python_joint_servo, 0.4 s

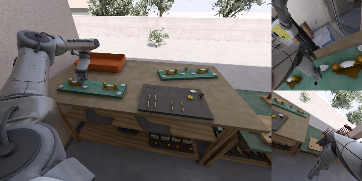R joints 16 137 -14 127 110 -36 35, 501 -450 255, 0 0 -100, 100 0 0, 104, tips 9 -10 133, 25 112 135, 7 113 135, -11 113 131. L joints 86 79 -104 58 130 -114 -154, 486 649 72, -8 0 -100, 83 55 -6, 17, tips 16 -28 122, 17 -74 124, 7 -47 80, -11 -43 71. Torso joints 571. Base. Head 29 39. Camera 129 43 481, 68 38 -63, 49 -87 0
right.servo_j([0.274, 2.382, -0.243, 2.216, 1.917, -0.633, 0.615])
right.gripper.move(0.104)
right.move_thumb(0.009, -0.010, 0.133)
right.move_index(0.025, 0.112, 0.135)
right.move_middle(0.007, 0.113, 0.135)
right.move_ring(-0.011, 0.113, 0.131)
left.servo_j([1.495, 1.382, -1.816, 1.008, 2.271, -1.989, -2.691])
left.gripper.move(0.017)
left.move_thumb(0.016, -0.028, 0.122)
left.move_index(0.017, -0.074, 0.124)
left.move_middle(0.007, -0.047, 0.080)
left.move_ring(-0.011, -0.043, 0.071)
torso.move(0.571)
base.move(0.000, 0.000, 0.000)
head.move(0.513, 0.674)

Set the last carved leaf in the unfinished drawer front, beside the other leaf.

right.servo_j([0.274, 2.383, -0.244, 2.217, 1.916, -0.632, 0.616])
left.servo_j([1.571, 1.465, -1.816, 1.038, 2.560, -1.828, -2.129])
head.move(0.511, 0.675)
